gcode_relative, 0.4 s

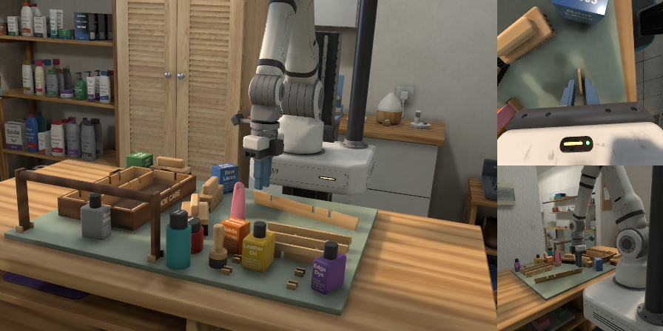R 398 -9 66, 0 1 -100, -96 29 0, 18. Base. Camera 1525 320 440, -92 -30 -27, -32 95 5

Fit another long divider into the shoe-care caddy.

G91 G1 X24.8 Y84.4 Z6.6 A-0.2 B-0.1 C0.0 S25.3
